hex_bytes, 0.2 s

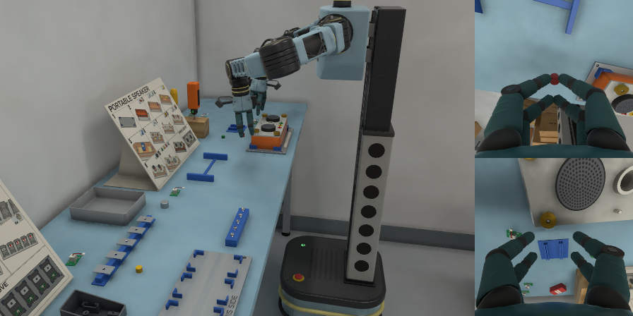R 77 498 1734, -11 99 3, -29 -1 -96, 56, tips 19 -36 131, 19 36 131, -19 36 132, -19 -36 132. L 29 478 1380, 14 99 -2, 3 1 100, 9, tips 19 14 131, 19 -12 130, -19 -7 129, -19 6 129. Base. Camera 597, 0 39 92, 100 1 0

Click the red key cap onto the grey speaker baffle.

7F37F680D8008008007E980080080080080080080080080080080080076EA3C8127E9804762FFF8007DC7FA8008008008008008008007EE7F8800800800
